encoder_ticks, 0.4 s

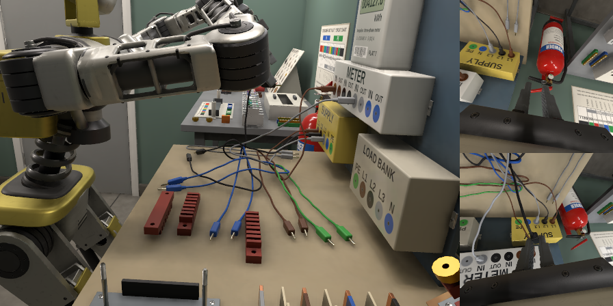R joints 98 7 -72 106 61 -98 75, 439 75 235, 65 20 -73, -30 95 0, 12. L joints 137 72 -111 111 90 -75 35, 483 326 266, 64 -5 -77, 8 100 0, 21. Torso joints 351. Base. Camera 306 -764 334, 5 95 -32, 100 -4 4
3167,2132,1232,3258,2739,931,2906,12,3610,2862,791,3312,3068,1195,2449,21,351,0,0,2048

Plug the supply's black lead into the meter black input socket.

3171,2184,1206,3199,2693,894,2948,0,3605,2866,787,3318,3063,1201,2451,21,355,0,0,2048
